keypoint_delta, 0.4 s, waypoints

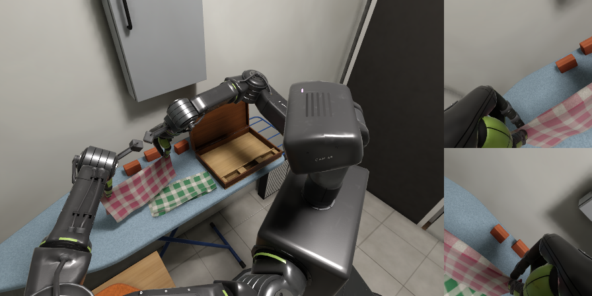R -198 560 589, -1 100 0, -77 0 64, 0, tips 15 38 123, 17 50 124, 7 45 63, -11 43 56, -22 42 51. L -333 560 431, -2 100 -1, 77 1 -64, 0, tips 15 -40 123, 16 -55 124, 7 -45 63, -10 -43 56, -22 -42 51. Base. Camera 1626, -1 67 74, 100 1 0

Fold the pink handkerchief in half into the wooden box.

R556500561504499502501499497t502513495i502489495m500500500r500500500l500500500 L579500543504499502500500497t502489496i502511496m500500500r499500500l500500500 B500500500
